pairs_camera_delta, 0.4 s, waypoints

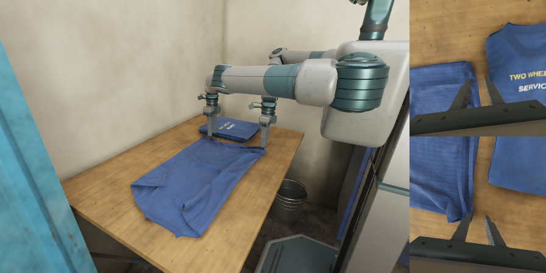R 316 36 1138, 0 91 40, 50 -35 79, 40. L 42 -25 1254, 1 91 40, 50 -35 79, 40. Base. Camera 538, -1 -91 -41

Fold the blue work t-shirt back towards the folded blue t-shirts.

R: position x=-20 y=-68 z=+3 rotation rx=-0.3 ry=-24.8 rz=-11.2 | L: position x=-21 y=-35 z=-80 rotation rx=-0.2 ry=-24.9 rz=-10.9 | base forward=+0 left=+0 turn_left=+0.0
